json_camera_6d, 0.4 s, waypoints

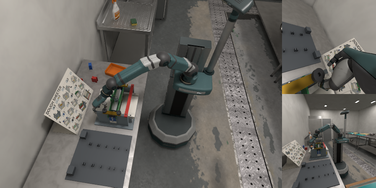R -282 107 1290, -3 58 81, -90 34 -27, 32, tips 15 14 124, 16 78 125, 6 43 74. Base. Camera 1305, 2 -59 -80
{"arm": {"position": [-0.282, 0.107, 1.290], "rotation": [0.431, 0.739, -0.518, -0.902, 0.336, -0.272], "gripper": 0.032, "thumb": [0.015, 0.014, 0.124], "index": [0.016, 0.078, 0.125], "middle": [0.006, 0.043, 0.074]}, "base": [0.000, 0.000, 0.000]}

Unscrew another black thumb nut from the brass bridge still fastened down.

{"arm": {"position": [-0.288, 0.138, 1.269], "rotation": [0.471, 0.724, -0.504, -0.882, 0.371, -0.290], "gripper": 0.027, "thumb": [0.014, 0.019, 0.124], "index": [0.016, 0.079, 0.126], "middle": [0.006, 0.043, 0.074]}, "base": [0.000, 0.000, -0.001]}
